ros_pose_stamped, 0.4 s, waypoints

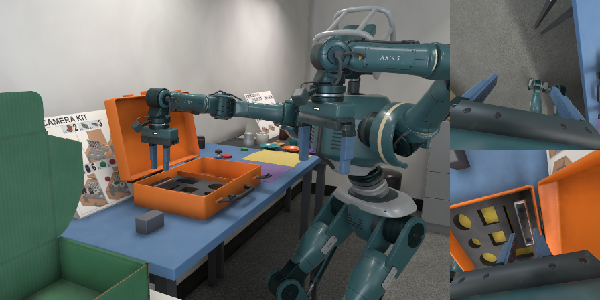R 622 -193 108, 0 -1 -100, 56 -83 1, 34. L 461 352 229, 0 0 -100, 0 -100 0, 110. Base. Camera 1002 941 417, -46 -86 -21, -88 47 1
right_pose: {position: {x: 0.6222, y: -0.1925, z: 0.1080}, orientation: {x: 0.955, y: 0.295, z: -0.002, w: 0.004}}
right_gripper: {position: 0.0336}
left_pose: {position: {x: 0.4614, y: 0.3517, z: 0.2286}, orientation: {x: -1.000, y: 0.000, z: 0.000, w: 0.000}}
left_gripper: {position: 0.1100}
base: {forward: 0.0000, left: 0.0000, turn_left: 0.000}

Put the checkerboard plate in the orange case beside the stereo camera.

right_pose: {position: {x: 0.4856, y: -0.2460, z: 0.1423}, orientation: {x: 0.962, y: 0.273, z: -0.004, w: 0.002}}
left_pose: {position: {x: 0.4613, y: 0.3517, z: 0.2287}, orientation: {x: -1.000, y: 0.000, z: 0.000, w: 0.000}}
base: {forward: -0.0001, left: 0.0002, turn_left: 0.000}
